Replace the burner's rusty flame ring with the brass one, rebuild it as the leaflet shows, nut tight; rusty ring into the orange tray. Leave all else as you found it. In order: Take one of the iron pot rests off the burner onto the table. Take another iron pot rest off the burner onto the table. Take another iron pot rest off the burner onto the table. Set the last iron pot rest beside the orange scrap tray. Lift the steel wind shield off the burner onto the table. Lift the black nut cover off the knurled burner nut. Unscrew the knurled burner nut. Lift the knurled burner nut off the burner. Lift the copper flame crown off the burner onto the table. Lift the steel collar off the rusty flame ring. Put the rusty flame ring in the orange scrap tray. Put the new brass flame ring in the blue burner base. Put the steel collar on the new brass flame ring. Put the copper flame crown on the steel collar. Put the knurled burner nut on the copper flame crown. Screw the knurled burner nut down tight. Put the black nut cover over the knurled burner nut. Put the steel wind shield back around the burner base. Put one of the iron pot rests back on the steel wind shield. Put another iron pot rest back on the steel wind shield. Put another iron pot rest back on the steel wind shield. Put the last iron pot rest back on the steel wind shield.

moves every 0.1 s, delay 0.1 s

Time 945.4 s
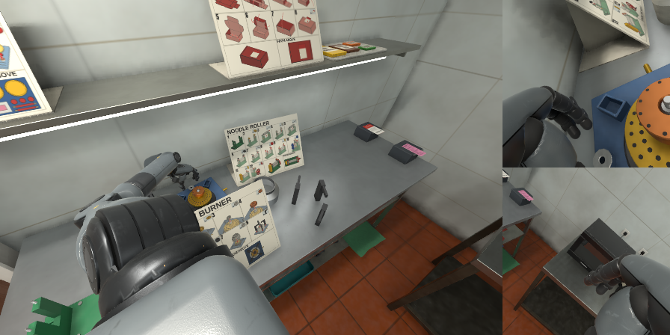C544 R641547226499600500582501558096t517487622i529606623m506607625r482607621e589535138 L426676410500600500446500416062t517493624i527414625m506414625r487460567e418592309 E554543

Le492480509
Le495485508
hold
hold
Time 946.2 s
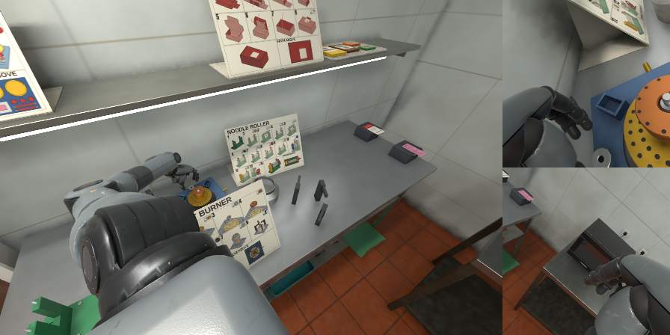C544 R641547226499600500582501558096t517487622i529606623m506607625r482607621e589535138 L426679410501600500445501416054t517489624i527419625m506418625r487460567e418588313 E554543

L501517500t500496500i500505500m500506500
L500513501t500496500i500505500m500506500
L500509500t500496500i500505500m500506500
Lt500496500i500505500m500506500
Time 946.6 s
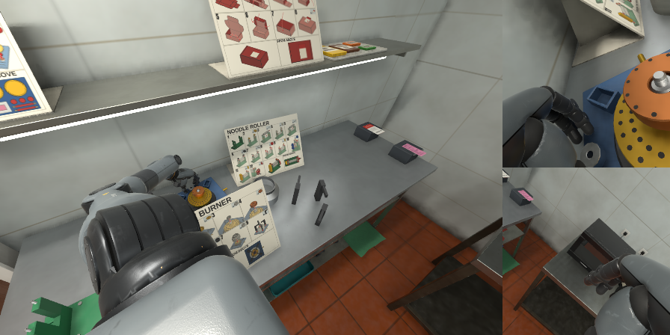C544 R641547226499600500582501558096t517487622i529606623m506607625r482607621e589535138 L426685410501600500445500416044t517485624i526424625m506425625r487460567e422592315 E554543

Lt500496500i500505500m500506500
Lt500496500i500505500m500506500
Lt500496500i500505500m500506500
Lt500496500i500505500m500506500
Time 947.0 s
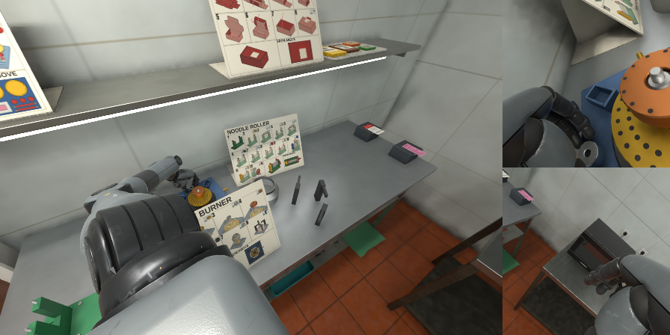C544 R641547226499600500582501558096t517487622i529606623m506607625r482607621e589535138 L426684410501600500445501416034t517481624i526429625m506431625r487460567e422592315 E554543

Lt500496500i500505500m500506500
Lt500495500i500505500m500501499
Lt500495500i500505500
Lt499495500i500505500
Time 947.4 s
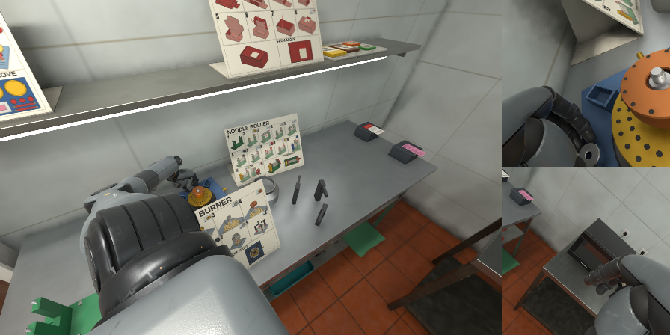C544 R641547226499600500582501558096t517487622i529606623m506607625r482607621e589535138 L426684410500600500445500416024t517475624i525435625m506434624r487460567e422592315 E554543

Lt500495500i500501500
Lt500492498i500504498m500504499r500500499
Lt502483495i499509497m500508497r500500497
Lt503476492i499514496m500512496
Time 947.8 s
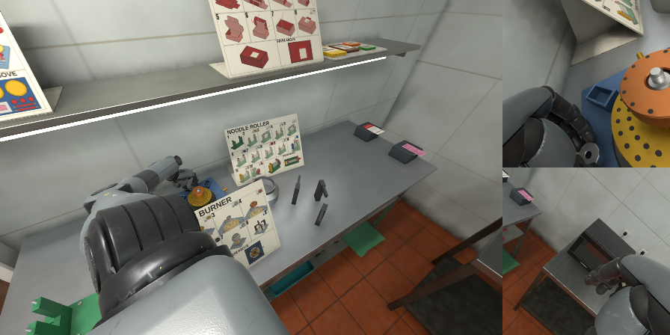C544 R641547226499600500582501558096t517487622i529606623m506607625r482607621e589535138 L426684410500600500445500416021t517473623i525436624m506435624r487460566e422592315 E554543

L500500500t502482495i499511497m500508497r500500497
L500498500i499512496m500509497r500500497
L500491500t502482494
L500482500r500500497
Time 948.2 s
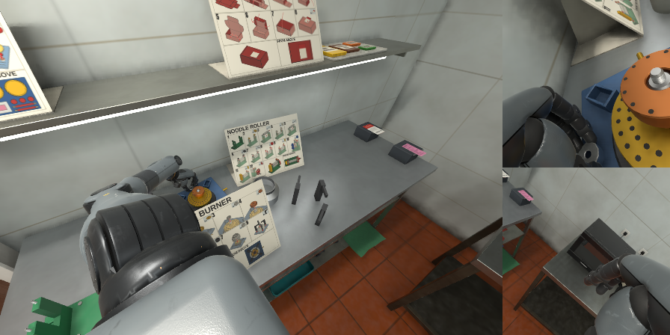C544 R641547226499600500582501558096t517487622i529606623m506607625r482607621e589535138 L426683410501600500445501416020t517473623i525437624m506437624r487460562e421591314 E554543

L499473500
L500467500r500500497e481476494
L501465499e481472494
L503467496t503478493i499512496m500509496r500499498
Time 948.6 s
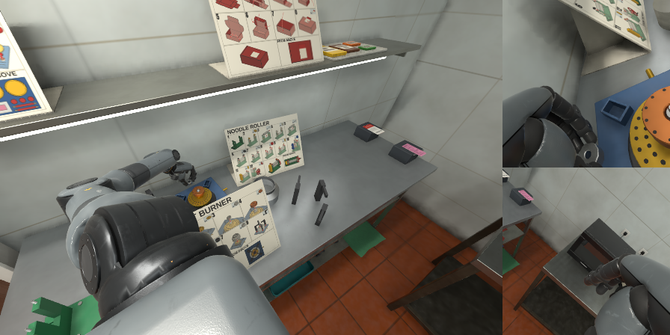C544 R641547226499600500582501558096t517487622i529606623m506607625r482607621e589535138 L426669410500600500445500416020t517473623i525437624m506437624r487460559e413581311 E554543

L507472493t503476492i499513496m500510496
L511478488500499500500t503473490i499515495m500512495r500499499
L517485480500498500500t503473491r500499499
L524492472499498500500r500499499e486482481
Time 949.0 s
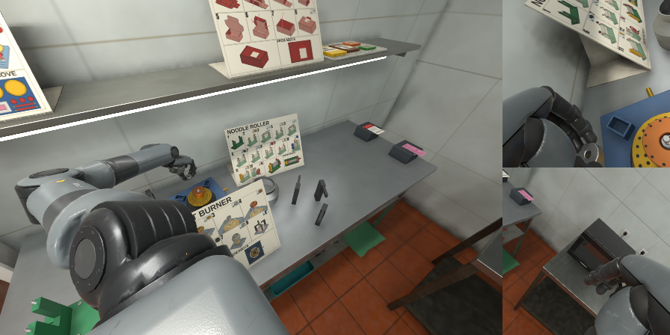C544 R641547226499600500582501558096t517487622i529606623m506607625r482607621e589535138 L431659404500600501447501415019t517472623i525437625m506437624r487458557e406570306 E554543

L527497468499498500500r500499499e488498474
L526499470500497499500e491513468
L518503479e496516476
L510507489
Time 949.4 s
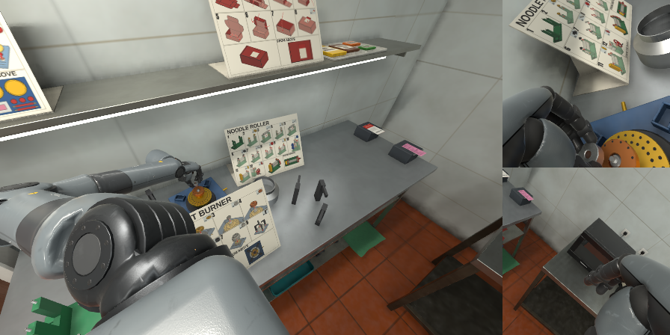C544 R641547226499600500582501558096t517487622i529606623m506607625r482607621e589535139 L441659392500600500450500413019t517472623i525437625m506437624r486457556e402573295 E554543

L504506496
L501502500500500500500
hold
hold
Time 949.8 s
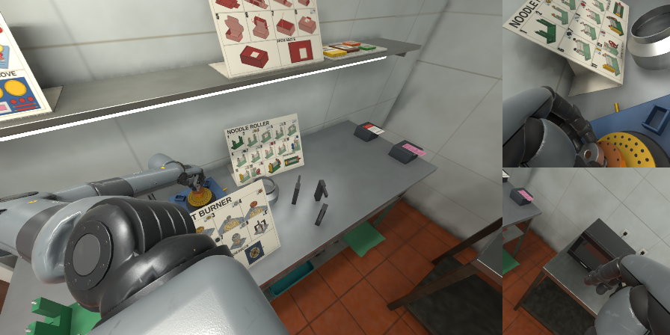C544 R641547226499600500582501558096t517487622i529606623m506607625r482607621e589535138 L442660391500600500450500413019t517472623i525437625m506437624r486457556e402574293 E554543

L500502499t505469488i499518494m500514494
L500505499t506460481i498522491m500519491
L499506499t506459480i498523490
L499505500t507458479i498525489m500521490
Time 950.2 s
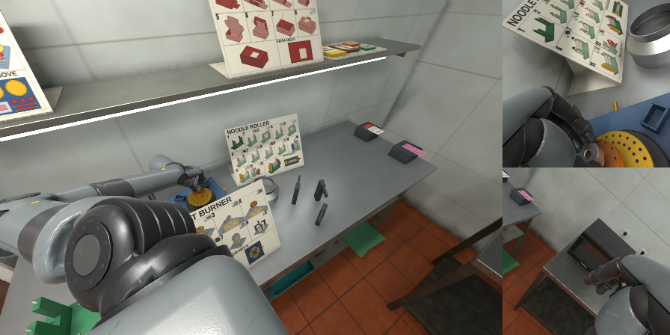C544 R641547226499600500582501558096t517487622i529606623m506607625r482607621e589535138 L442662391500600500450500413018t517471623i525437625m506437624r486457556e402575294 E554543

hold
Lt507457479i498524490
hold
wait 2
L500501500499507501500e501498505
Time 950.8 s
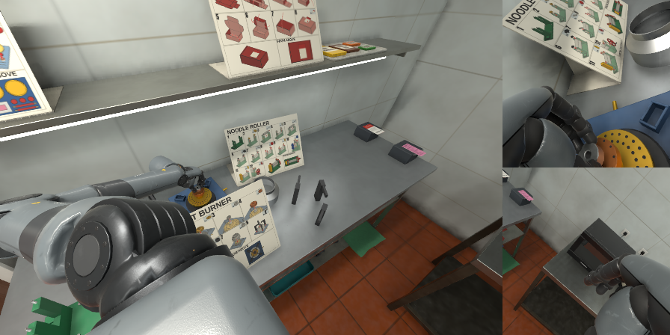C544 R641547226499600500582501558096t517487622i529606623m506607625r482607621e589535138 L442662391500600500449501414018t517472623i525438625m506437624r486457556e402575294 E554543

L499501500499515501500e501494509
L499502500499523500500
L499502500499529500500
L499501500499532500500
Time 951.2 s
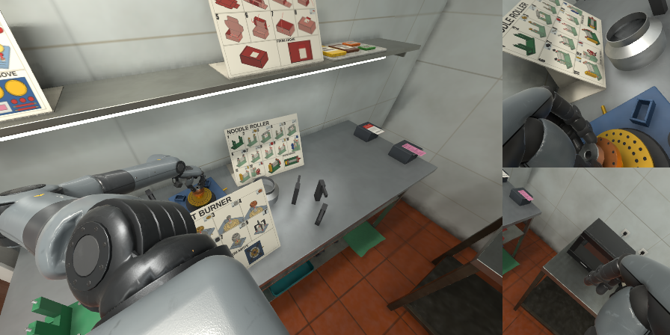C544 R641547226499600500582501558096t517487622i529606623m506607625r482607621e589535139 L442662391500600500421500439018t517472623i525438625m506437624r486457556e404574299 E554543

L499501500499539500500
L499501500499547501500
L499501500499552501500
L499501500499553500500
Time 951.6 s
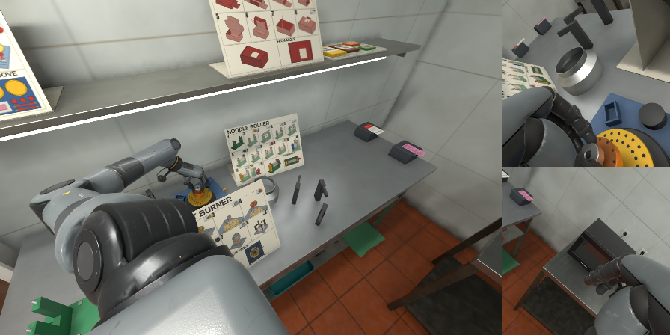C544 R641547226499600500582501558096t517487622i529606623m506607625r482607621e589535139 L442662391500600501400500496018t517472623i525438625m506437624r486457556e413582312 E554543

L499501500499553500500
L499501500499554501500
L499501500499553502500
L499501501499553502500
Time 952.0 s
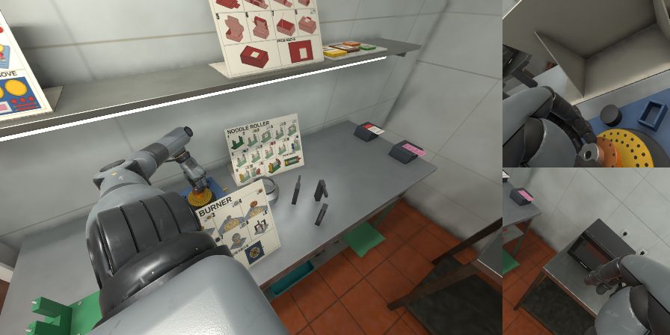C544 R641547226499600500582501558096t517487622i529606623m506607625r482607621e589535138 L442663390501600501428500570018t517472623i525438625m506437624r486457556e430583329 E554543

L499501501499553502500
L499500501500552501500
L499500501500543501500e505496505
L499499500500529501500
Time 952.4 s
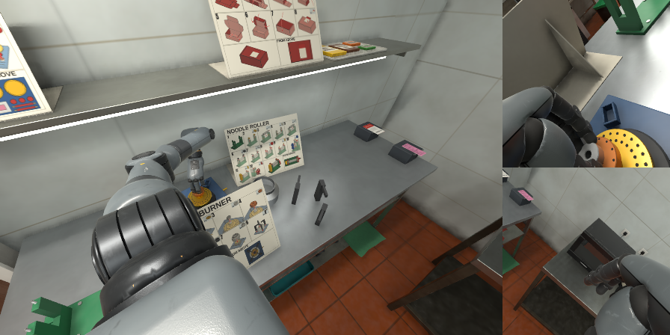C544 R641547226499600500582501558096t517487622i529606623m506607625r482607621e589535138 L441663391501600500495500600018t517472623i525438625m506437624r486457556e438583334 E554543

L500498500500515501500
L500496500500505501500
hold
hold
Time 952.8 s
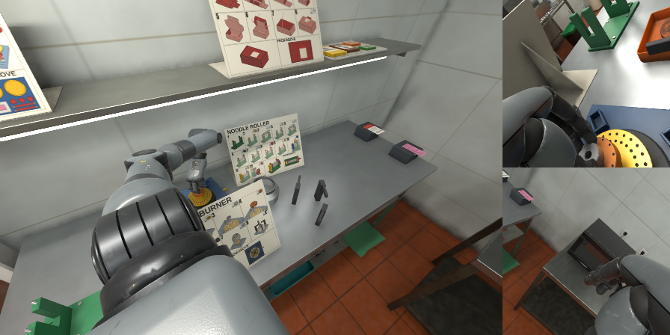C544 R641547226499600500582501558096t517487622i529606623m506607625r482607621e589535138 L442662390500600500508500600018t517472623i525437625m506437624r486457556e438582334 E554543

hold
L501498502t504470489i499517494m500514494
L503499503t501493498i500504499m500504499
L503500503501499500500t500501500i500499500m500499500
L502500503501497500500t500502500
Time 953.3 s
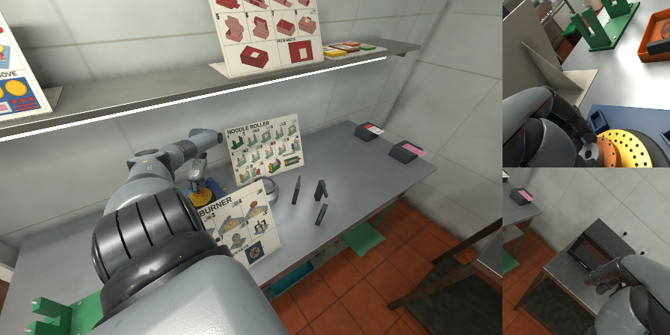C544 R641547226499600500582501558096t517487622i529606623m506607625r482607621e589535139 L442663391500600499508501600020t518472623i525435625m506436625r486457556e440583335 E554543

L501500502500495500500t500502500i500500499m500499500
L501501501500494500500t500503500i500500499m500499499
L501501501501489500500t500506500i500495499m500495499r500501502
L501500501501482499500i501494499m500493499r500501505
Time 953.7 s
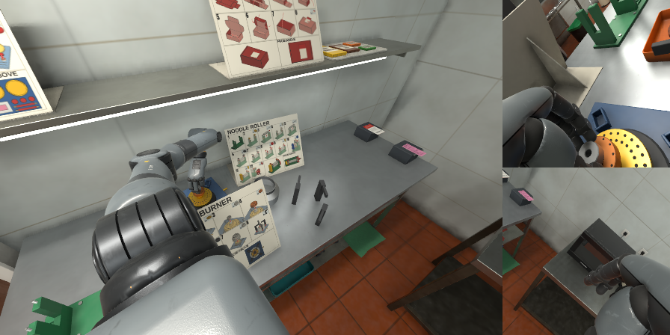C544 R641547226499600500582501558096t517487622i529606623m506607625r482607621e589535138 L442663392499600500496500600027t517475623i525431625m506432624r486458557e440583335 E554543

L500500500500469499500t499503500m500493499r500501505
L499501500500456500500i500498500m500498500r500501505
L498501499501450500500i500500501r500501505
L497500498501449500500m500502500r500501505
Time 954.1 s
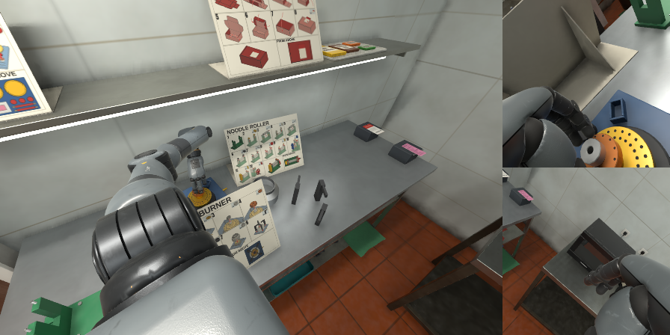C544 R641547226499600500582501558096t517487622i529606623m506607625r482607621e588535138 L442663391499600500440500580035t517478623i526427625m506427624r487459563e435583332 E554543

L496499497501449500500i500501500m500502500e457496469
R499499500 L497499497501448499500e455494463
R500500500 L499499498501448499500
R501500499 L501500498501449499500
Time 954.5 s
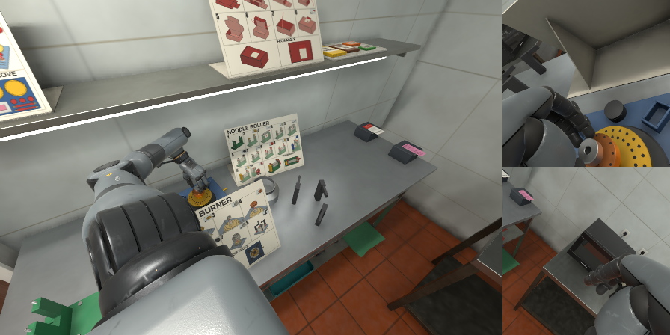C544 R641547226499600500582501558096t517487622i529606623m506607625r482607621e589535139 L441663391499600500403499523034t517478623i526428625m506429624r487460566e417581317 E554543

L502500498501449500500e466487455
L501500497501450500500
L501500497502458499500
L501500498502467499500
